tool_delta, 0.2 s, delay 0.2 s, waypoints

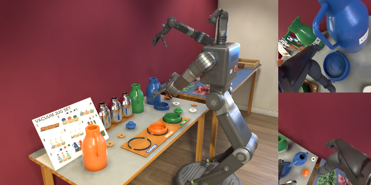R 170 289 2064, 0 100 0, -81 0 58, 96, tips 15 -12 123, 21 106 124, 4 106 125, -13 107 122, -28 104 102. L 183 722 1907, 0 100 -1, 100 0 -2, 96, tips 15 30 112, 21 -123 113, 4 -124 114, -13 -125 110, -29 -119 90. Base. Camera 811, -1 33 94, 100 2 0

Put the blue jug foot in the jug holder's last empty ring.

R501500500500500500500 L510497499501501497500t500500501i500500500m500501500r500500500l500499499 B500500500
